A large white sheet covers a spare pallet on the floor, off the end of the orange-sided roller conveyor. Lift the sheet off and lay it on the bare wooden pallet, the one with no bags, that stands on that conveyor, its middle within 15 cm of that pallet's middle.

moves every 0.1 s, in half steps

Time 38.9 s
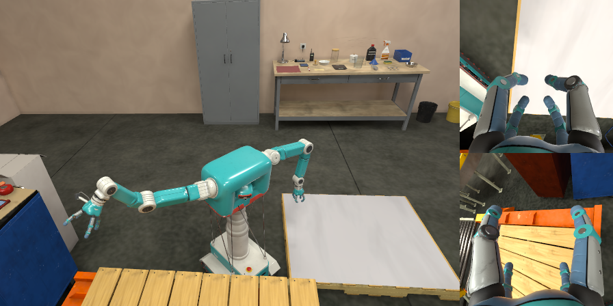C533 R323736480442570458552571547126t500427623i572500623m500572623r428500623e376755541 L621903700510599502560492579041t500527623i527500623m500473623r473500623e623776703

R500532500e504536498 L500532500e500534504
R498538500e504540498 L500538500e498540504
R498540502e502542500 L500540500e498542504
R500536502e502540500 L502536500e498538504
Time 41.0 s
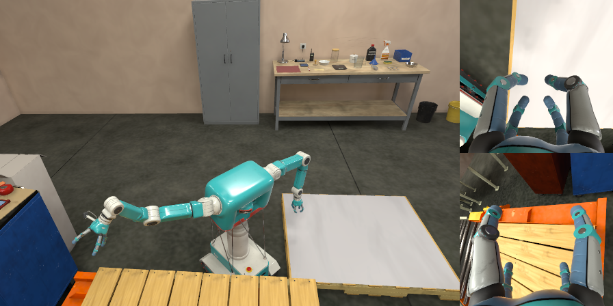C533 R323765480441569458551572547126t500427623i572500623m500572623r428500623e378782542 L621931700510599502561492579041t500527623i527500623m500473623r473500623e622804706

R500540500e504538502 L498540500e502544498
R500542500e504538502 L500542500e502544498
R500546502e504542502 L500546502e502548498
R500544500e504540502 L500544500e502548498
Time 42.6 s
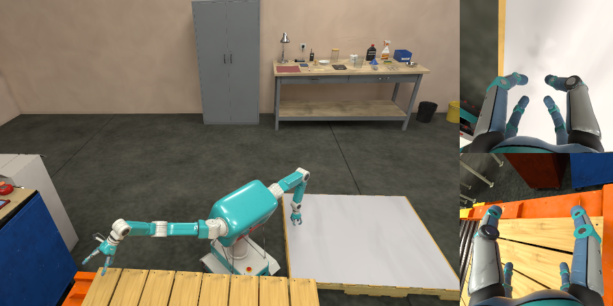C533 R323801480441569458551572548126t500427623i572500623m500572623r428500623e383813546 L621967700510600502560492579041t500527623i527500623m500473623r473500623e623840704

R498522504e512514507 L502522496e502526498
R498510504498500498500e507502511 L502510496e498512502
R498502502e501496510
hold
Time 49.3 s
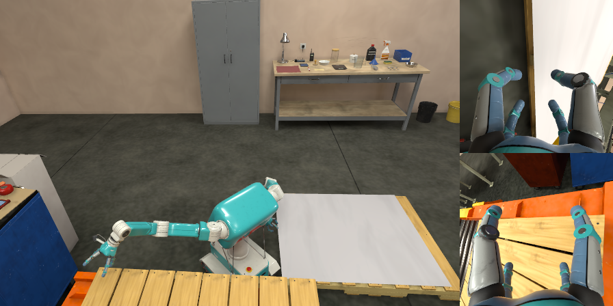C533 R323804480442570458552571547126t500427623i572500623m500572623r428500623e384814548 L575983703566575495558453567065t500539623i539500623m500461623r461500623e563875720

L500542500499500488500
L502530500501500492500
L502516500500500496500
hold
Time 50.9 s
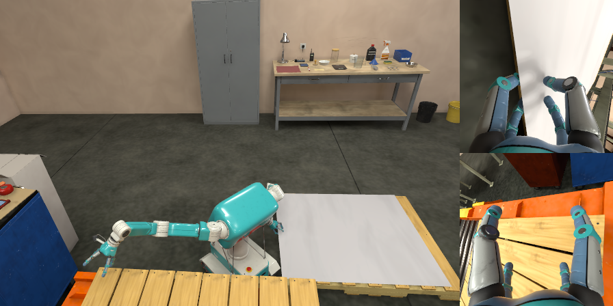C533 R323804480442570458552571547126t500427623i572500623m500572623r428500623e384814548 L589992702571570494555450567036t500523623i524500624m500474623r474500623e567883715

L500498500t500494500i494500500m500505500r506500500
Lt500494500i494500500m500505500r506500500
Lt500494500i494500500m500505500r506500500
Lt500494500i494500500m500505500r506500500
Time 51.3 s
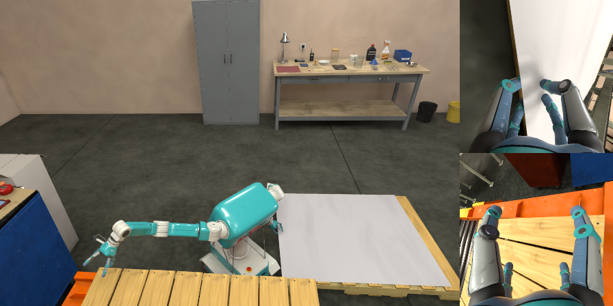C533 R323804480442570458552571547126t500427623i572500623m500572623r428500623e384814548 L589992702571570494555450567024t500516623i518500624m500479623r480500623e567883715

Lt500494500i494500500m500505500r506500500
Lt500494500i494500500m500505500r506500500
Lt500494499i493500499m500506499r506500499
Lt500493499i493500499m500506500r506500500
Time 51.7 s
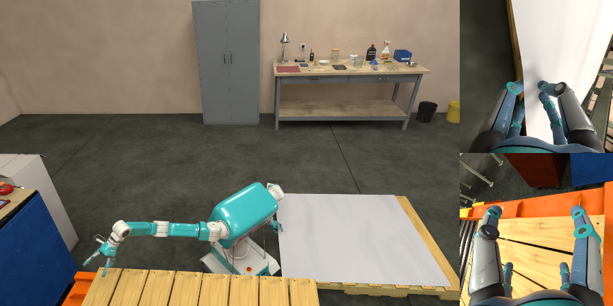C533 R323804480442570458552571547126t500427623i572500623m500572623r428500623e384814548 L589992703571570494555450567014t500512624i512500624m500484623r486500623e567883715

Lt500492499i493500499m500506500r506500500
Lt500497499i493500499m500505500r505500500
L500500498500500500500t500498498i493500499m500506500r506500500
L500500498i497500498m500507499r506500499
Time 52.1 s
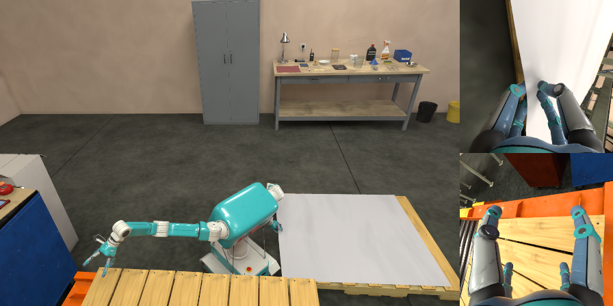C533 R323804480442570458552571547126t500427623i572500623m500572623r428500623e384814548 L589992702572570494555449567011t500512625i509500625m500487625r491500624e567883715

Lm500508499r506500499
L502496500t500491496i488500494m500512494r510500495
L508474497500500496500t500479488i472500481m500528480r526500481
L519448493501500492500t500470477i460500464m500539463r537500463
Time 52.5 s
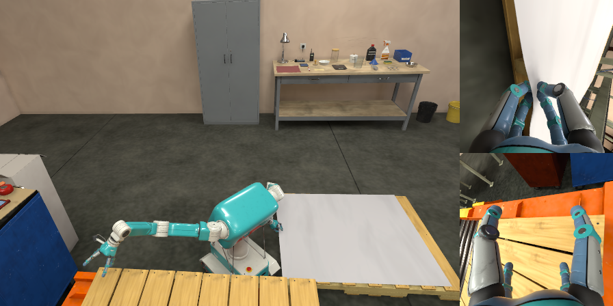C533 R323804480442570458552571547126t500427623i572500623m500572623r428500623e384814548 L590988702573568494554448567007t500510624i508500624m500490624r492500624e567882716

L529422490499500488500t500468474i458500458m500541458r540500458
L535406488499500486500i459500458m500539460
L541402487499502486500e528438528
L545406483499502486500m500538461e534440523
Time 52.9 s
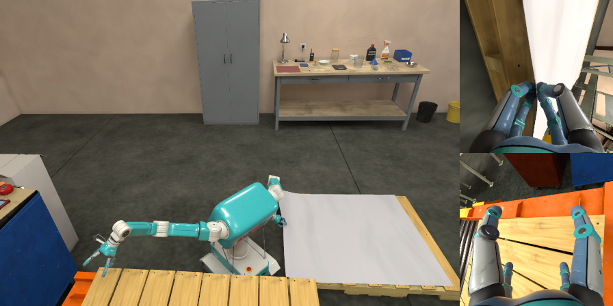C533 R323804480442570458552572547126t500427623i572500623m500572623r428500623e384814548 L598968699579561494549444567005t500509624i507500623m500492623r493500623e571869723

L556412478499500486500
L562416476499500488500
L568420475499502490500
L572424473499502492500
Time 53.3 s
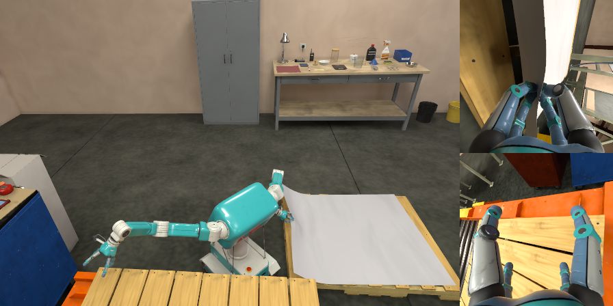C533 R323804480442570458552572547126t500427623i572500623m500572623r428500623e384814548 L612950694584555493544441567004t500509624i507500623m500492623r493500623e580856726

L574428471499500492500
L574430471499500492500
L574430471501500492500e559450488
L574428471501500492500e564450481
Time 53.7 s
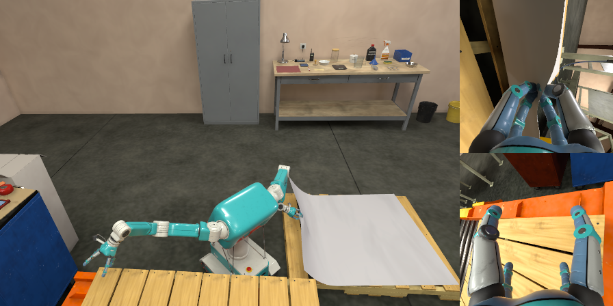C533 R323804480442570458552572547126t500427623i572500623m500572623r428500623e384814548 L627937689586551493541439567004t500509624i507500623m500492623r493500623e592845724

L574428471499500492500
L574428471499500492500
L576428471499500492500
L574430471499500492500
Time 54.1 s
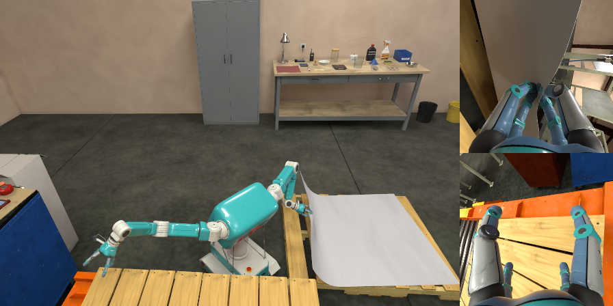C533 R323804480442570458552572547126t500427623i572500623m500572623r428500623e384814548 L645919682589545493538437568004t500509624i507500623m500492623r493500623e606832718

L574430469e535440466
L572432469498500494500e490454497
L576428471499500492500e452478525
L576426473499500490500e446494532
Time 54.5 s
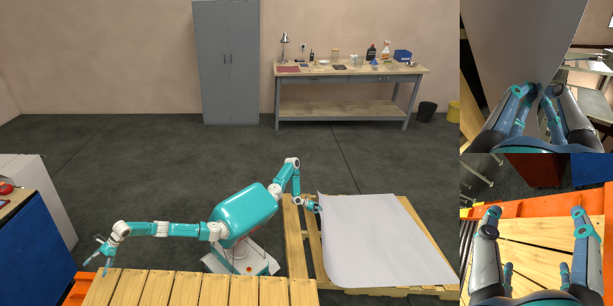C533 R323804480442570458552572547126t500427623i572500623m500572623r428500623e384814548 L662904676591542493535436568004t500509624i507500623m500492623r493500623e605821716

L568434475501502492500e460502523
L558444476500502494500e473512516
L543456483498500494500e481516513
L531466488498500494500m500537462e485516511
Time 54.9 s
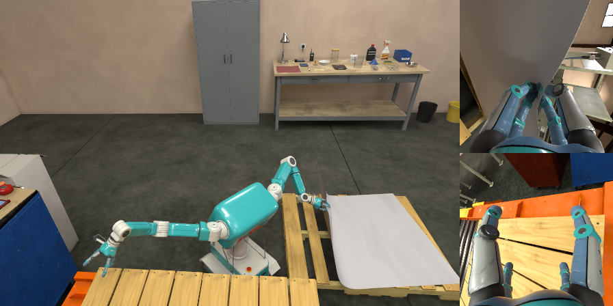C533 R323804480442570458552571547126t500427623i572500623m500572623r428500623e384814548 L673894671592538493533434568004t500509624i507500623m500492623r493500623e599823720

L519480493e491512507
hold
L500496500
hold
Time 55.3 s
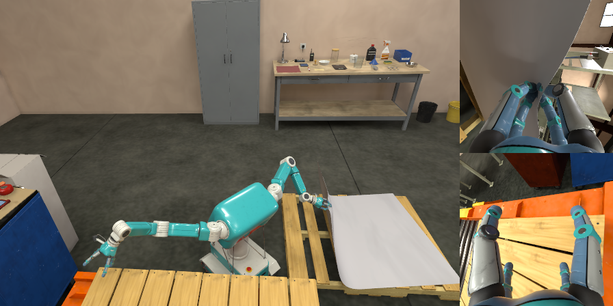C533 R323804480442570458552571547126t500427623i572500623m500572623r428500623e384814548 L674892670592537492532434568004t500509624i507500623m500492623r493500623e598824721

hold
hold
hold
hold
hold
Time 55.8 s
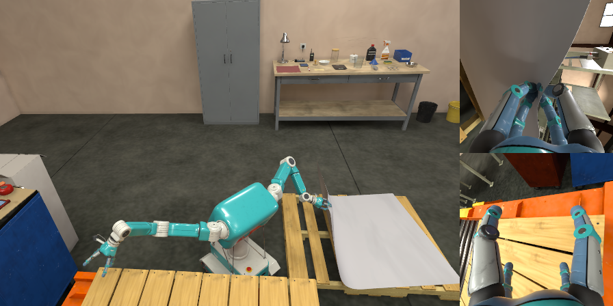C533 R323804480442570458552571547126t500427623i572500623m500572623r428500623e384814548 L674892671593537492532434568004t500509624i507500623m500492623r493500623e598824721

hold
hold
R500496502 L500494500
R498490502e497488508 L500488500e487508509
R498482504e495478512 L500478502e481512517
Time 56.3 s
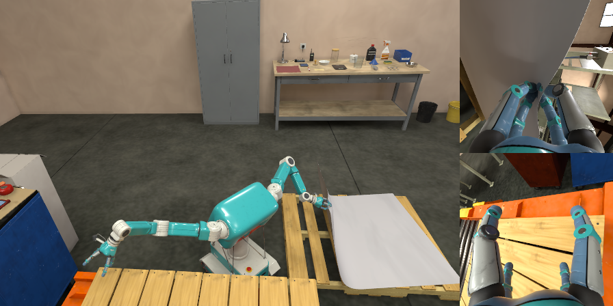C533 R323802480442570458552572547126t500427623i572500623m500572623r428500623e384813548 L674891670593537492532434568004t500509624i507500623m500492623r493500623e597824722

R496474504e493474510 L500472502e481504517
R498470500e492474503 L500466500e485496515
R500460500498500498500e490470499 L500458500498500498500e487490515
R498454502e490464499 L500452502e487484515
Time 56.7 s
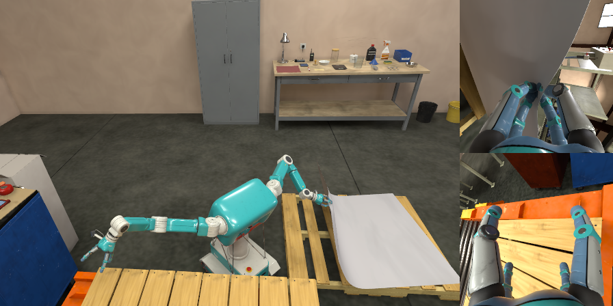C533 R322795481443570457553571546126t500427623i572500623m500572623r428500623e383807549 L674883671593536492531435569004t500509624i507500623m500492623r493500623e593824725

R498448502e492460495 L500444500e487478513
R500444500e494456494 L500442500e487474513
R500448500e494460496 L500446500e491474511
R498456500e492464499 L500454500e495476510
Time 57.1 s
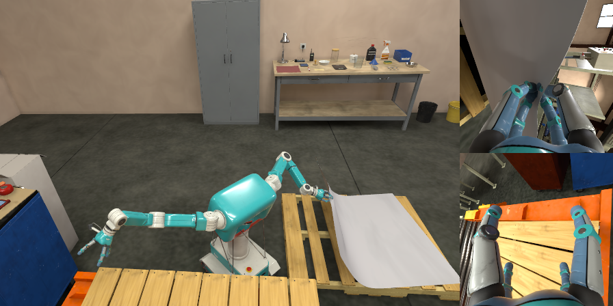C533 R322784481443570457553571546126t500427623i572500623m500572623r428500623e381797548 L674871671593536492531435569004t500509624i507500623m500492623r492500623e590818728

R498458500e492466499 L500456500e497476508
R500456500e492464499 L500456500e497474508
R500456500e492464499 L500454500e497472508
R500454500e492462499 L498452500e497470508
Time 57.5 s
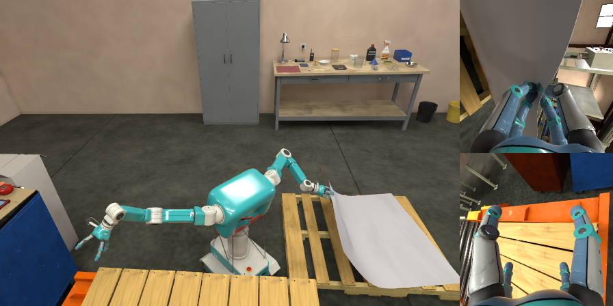C533 R322775481443570457553571546126t500427623i572500623m500572623r428500623e380789548 L674862671593536492531435569004t500509624i507500624m500492623r492500623e590812730

R500454500e494460498 L498452500e497470508
R500456500e494462500 L500456500e498472506
R500456500e494464498 L500456500e498472506
R498456500e494462500 L500454500e498470506
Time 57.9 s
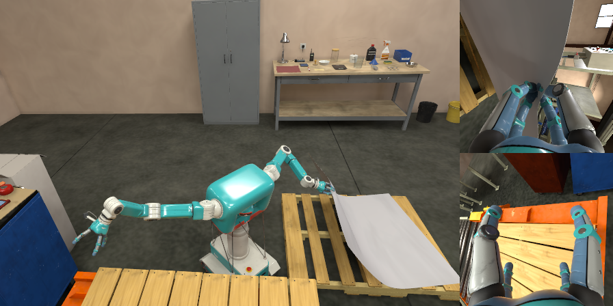C533 R322765481442570457552572546126t500427623i572500623m500572623r428500623e378780548 L674853671593537492532435569004t500509624i507500624m500492623r492500623e590806731

R498460500e494462502 L498456500e498472506
R500456498e494462500 L498454500e498470506
R500454500e496460498 L500452500e498468506
R500456500e496460500 L500454500e500468504
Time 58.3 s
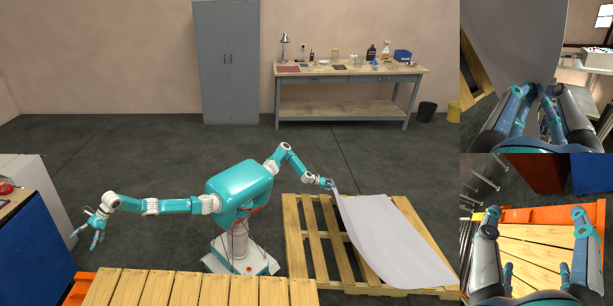C533 R322756481443570457553571546126t500427623i572500623m500572623r428500623e377772548 L674843671593537492532435569004t500509624i507500624m500492623r492500623e589799732

R500458500e494462502 L500458500e500470504
R500456500e494460502 L500458500e498470504
R500454500e496458500 L500454502e498468504
R500456500e496460498 L498454502e498468504
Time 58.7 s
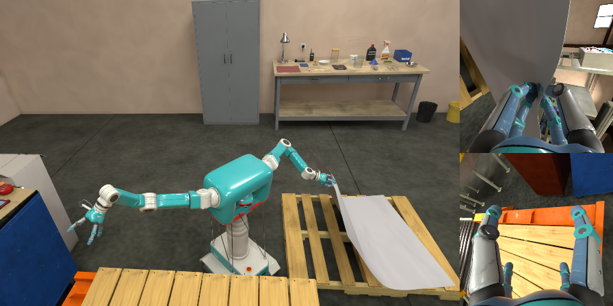C533 R323747481442570457553571546126t500427623i572500623m500572623r428500623e376763548 L674835671593537492532435569004t500509624i507500624m500492623r492500623e589792733

R500456498e496460500 L498454500502500500500e498468504
R500456498e496458500 L498454500e500468502
R500456500e496460500 L500456500e500468502
R500458500502500502500e496460500 L500456500e498468502
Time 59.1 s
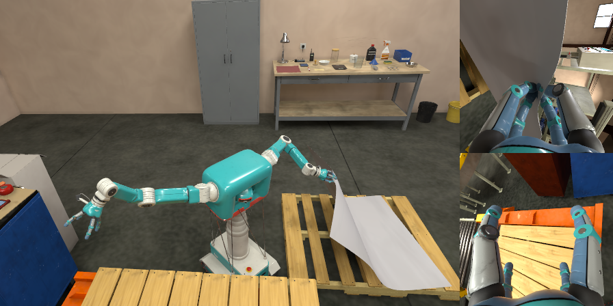C533 R323737481442570458552571546126t500427623i572500623m500572623r428500623e375754548 L674826671593537492532434568004t500509624i507500624m500492623r492500623e589784734

R500456498e498460500 L500454500e498468504
R500454498e498458498 L500454500e498468504
R500458500e496460500 L498458500e498470502
R500460500e496462502 L498458502e496472502
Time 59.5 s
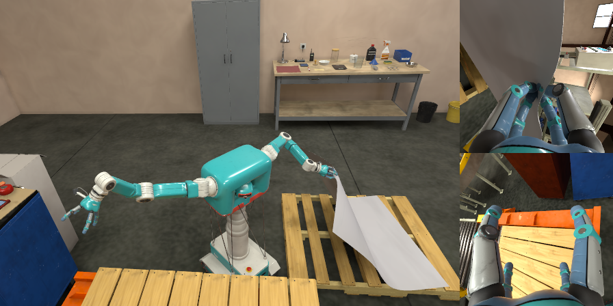C533 R323728481442570458552571547126t500427623i572500623m500572623r428500623e375745548 L674817671593537492532434568004t500509624i507500624m500492622r492500623e589778734

R500462500e496464502 L500460502r539500459e496474502
R500468500e496468504 L500468500e498478500
R500474498e496474504 L500474500e498482500
R498482498e496482500 L498480500e496492500
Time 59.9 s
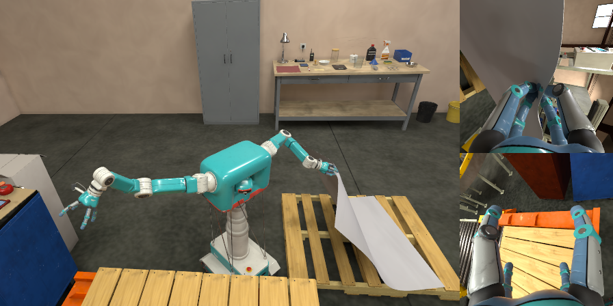C533 R323722480442570458552572547126t500427623i572500623m500572623r428500623e374738548 L674811671593537492532434568004t500509624i507500624m500492622r492500623e588772734

R498490500 Le496500500
R500496500
hold
L500494500
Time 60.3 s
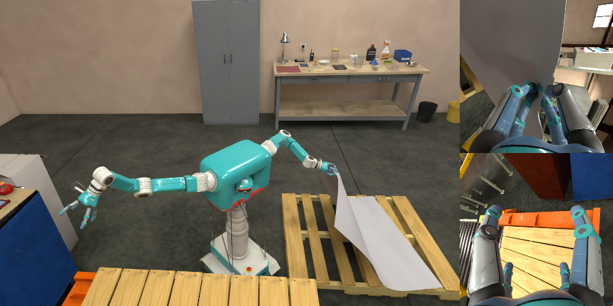C533 R323722480442570458552572547126t500427623i572500623m500572623r428500623e374737548 L674811671593537492532434568004t500509624i507500624m500492622r492500623e588772734

hold
hold
L500496500502500500500
hold
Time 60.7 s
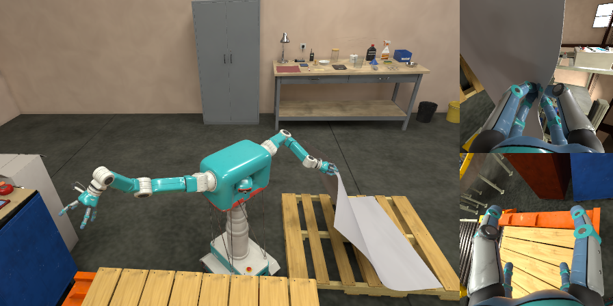C533 R323722480442570458552572547126t500427623i572500623m500572623r428500623e374737548 L674810671592537492532434568004t500509624i507500624m500492622r492500623e588772734

hold
R498492502 L498490500
R498484502e500488500 L498482500e494498502
R500478500e498480500 L500474500e492494501
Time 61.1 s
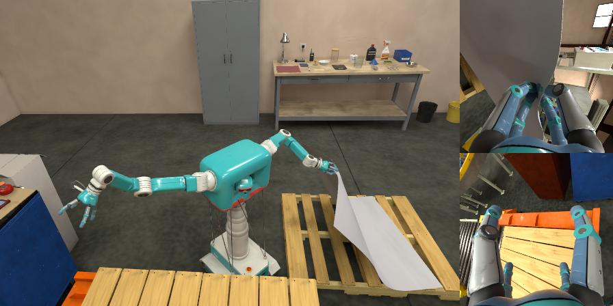C533 R323720481442570458552572547126t500427623i572500623m500572623r428500623e374736548 L674808671592537493532434568004t500509624i507500624m500492622r492500623e588771734

R500472500e498474500 L500468500e494484500
R498464500e498468500 L498464500e496474502
R498456500e498460500 L498456500e498466502
R500452500e500454498 L500448500e498460502
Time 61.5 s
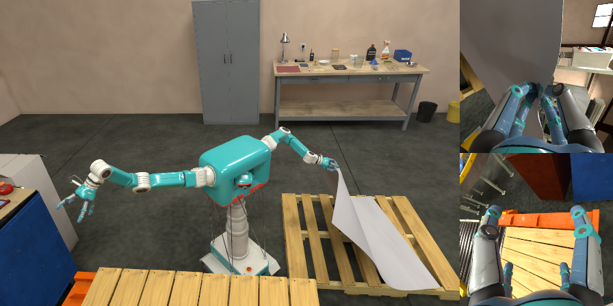C533 R323711481442570458552572547126t500427623i572500623m500572623r428500623e374729548 L674800671592538493532434568004t500509624i507500623m500493622r492500623e587766735

R500448502e502452496 L500444500e498458502
R498450500e502454496 L500448500e498460502
R498456500e500460498 L500454500e498464502
R500458500e498462500 L498456500e498464500
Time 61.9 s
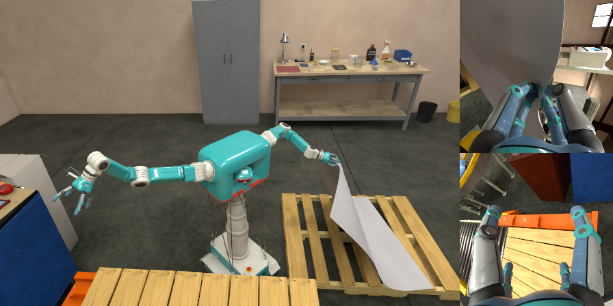C533 R323701481442570458552572547126t500427623i572500623m500572623r428500623e374719547 L674790671592538492532434568004t500509624i507500623m500493622r492500624e587757735

R500454500e500458500 L498454500e498462502
R500458500e500460498 L500456500e498464500
R500462500e498464500 L500458500e498466500
R498458498e498460500 L500456500e498462500
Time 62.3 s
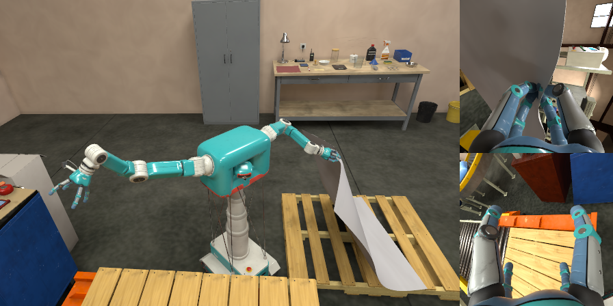C533 R323692481442570458552572547126t500427623i572500623m500572623r428500623e374710547 L674781671592538492532434568003t500509624i507500623m500493622r492500624e587749735

R498454500e500458498 L500454500e498460500
R500452500e500456498 L498452500e498458502
R500456500e500458500 L498454500e498460502
R500460500e500462500 L500458500e498464500
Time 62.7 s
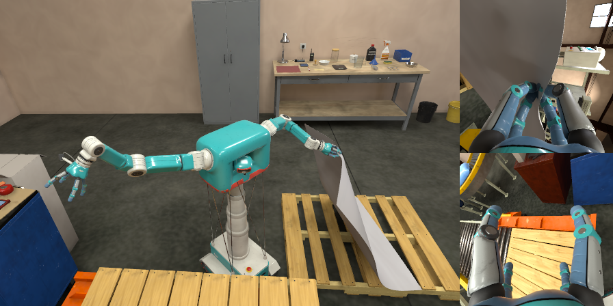C533 R323684481442570458552572547126t500427623i572500623m500572623r428500623e373701547 L674772671592538492532434568003t500509624i507500623m500493622r492500624e587740735

R500460500e500464500 L500458500e498466500
R500460498e500462498 L500458500e498464500
R498456500e500460498 L498454500e498460502
R498458500e500460498 L498456502e498460500
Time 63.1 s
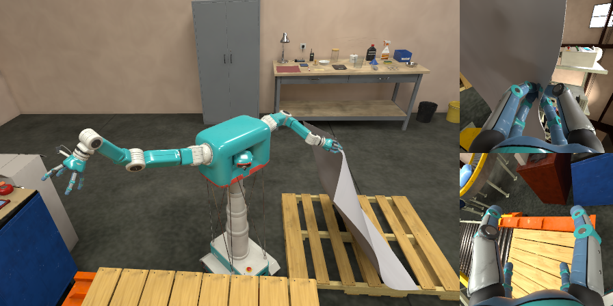C533 R323674480442570458552572547126t500427623i572500623m500572623r428500623e373692546 L674763670592538492532434568003t500509624i507500623m500493622r492500624e587732735

R500456500e500458498 L500454502e498460502
R500458500e500460498 L500456500e498464500
R500458500e500460498 L500454500e498462500
R498460500e500462500 L498458500e498464500
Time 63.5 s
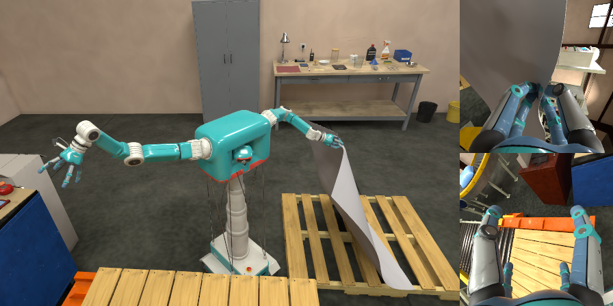C533 R323665480442570458552572547126t500427623i572500623m500572623r428500623e374684546 L674754671592538492532434568003t500509624i507500623m500493622r492500624e587723735

R498462500e500464500 L498460500e498464500
R498462500e500464498 L498460500e498466500
R500460500e500462498 L500456500e498464500
R500460500e500462498 L500458500e498464500
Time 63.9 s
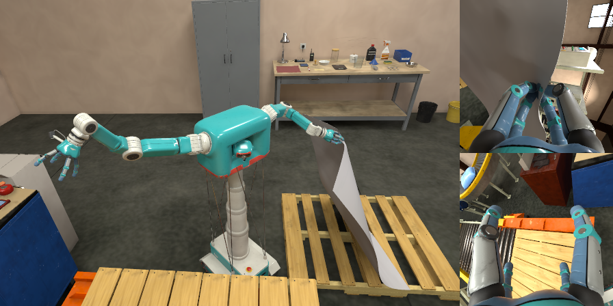C533 R323657480442570458552572547126t500427623i572500623m500572623r428500623e374676546 L674745671592538492532434568003t500509624i507500623m500493622r492500624e587715735

R500458500e500462496 L500456500e500462500
R498458500e502462496 L498458500e498464500
R498460500e500464498 L498458500e498464500
R500460500e500464498 L500458500e498464500
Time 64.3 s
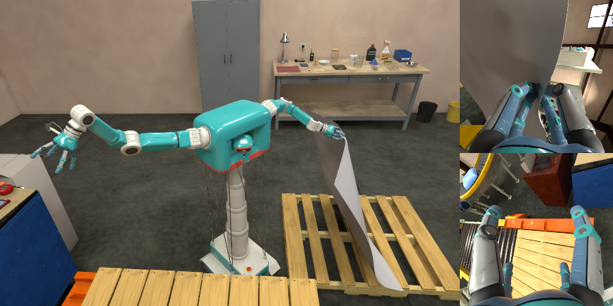C533 R323648480442570458552572547126t500427623i572500623m500572623r428500623e374667545 L674737671592538492532434568003t500509624i507500623m500493622r492500624e587707735

R500458500e500462496 L500456500e498464500
R500462500e500464498 L500458500e498466500
R498468500e498470500 L498466500e498470498
R498476500e496478500 L498474500e496476498
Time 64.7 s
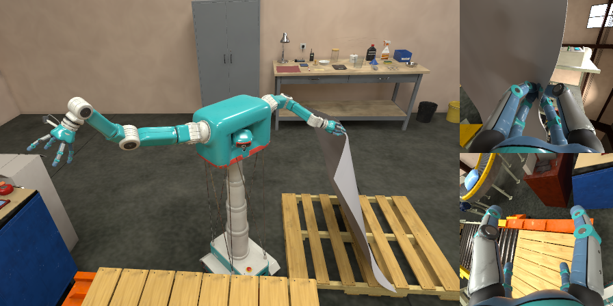C533 R323641480442570458552572547126t500427623i572500623m500572623r428500623e374660545 L674730671592538492532434568003t500509624i507500623m500493622r492500624e586699735

R498484500 L498480500
R498492500
hold
hold
